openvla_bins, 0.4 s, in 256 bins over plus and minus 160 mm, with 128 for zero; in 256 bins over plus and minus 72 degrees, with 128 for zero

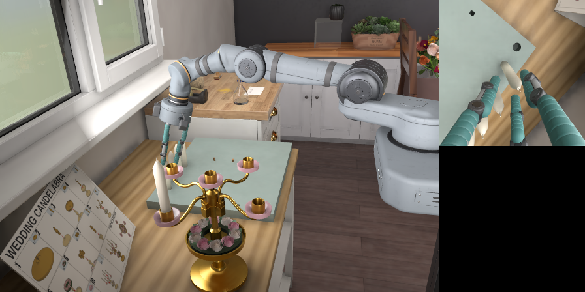R -170 41 1331, -21 89 40, -44 28 -86, 40. Camera 746, -7 -90 -43

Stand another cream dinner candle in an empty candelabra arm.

128 132 130 128 128 128 80
